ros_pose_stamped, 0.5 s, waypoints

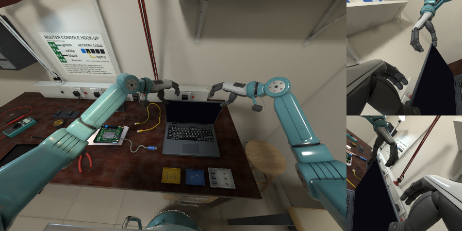R 610 -183 987, 26 33 -91, 56 72 42, 51, tips 15 14 124, 21 79 125, 4 79 125. L 612 39 988, 25 -34 -90, -54 72 -43, 51, tips 15 -13 125, 21 -79 125, 4 -79 125. Base. Head 3 47. Camera 155 5 1344, 69 4 -73, 6 -100 0
right_pose: {position: {x: 0.6103, y: -0.1829, z: 0.9869}, orientation: {x: 0.316, y: 0.924, z: 0.203, w: 0.069}}
right_gripper: {position: 0.0506}
right_thumb: {thumb_x: 0.0148, thumb_y: 0.0139, thumb_z: 0.1242}
right_index: {index_x: 0.0210, index_y: 0.0794, index_z: 0.1255}
right_middle: {middle_x: 0.0042, middle_y: 0.0795, middle_z: 0.1252}
left_pose: {position: {x: 0.6118, y: 0.0393, z: 0.9877}, orientation: {x: -0.309, y: 0.926, z: -0.208, w: 0.067}}
left_gripper: {position: 0.0512}
left_thumb: {thumb_x: 0.0153, thumb_y: -0.0131, thumb_z: 0.1246}
left_index: {index_x: 0.0211, index_y: -0.0793, index_z: 0.1254}
left_middle: {middle_x: 0.0042, middle_y: -0.0793, middle_z: 0.1252}
base: {forward: 0.0000, left: 0.0000, turn_left: 0.000}
head: {pan: 0.060, tilt: 0.815}

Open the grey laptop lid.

right_pose: {position: {x: 0.6645, y: -0.1836, z: 0.9889}, orientation: {x: 0.342, y: 0.915, z: 0.202, w: 0.076}}
right_gripper: {position: 0.0512}
right_thumb: {thumb_x: 0.0124, thumb_y: 0.0137, thumb_z: 0.1237}
right_index: {index_x: 0.0210, index_y: 0.0796, index_z: 0.1255}
left_pose: {position: {x: 0.6638, y: 0.0404, z: 0.9897}, orientation: {x: -0.339, y: 0.915, z: -0.203, w: 0.077}}
left_gripper: {position: 0.0517}
left_thumb: {thumb_x: 0.0119, thumb_y: -0.0135, thumb_z: 0.1236}
left_index: {index_x: 0.0211, index_y: -0.0787, index_z: 0.1254}
base: {forward: -0.0001, left: -0.0006, turn_left: 0.000}
head: {pan: 0.058, tilt: 0.815}
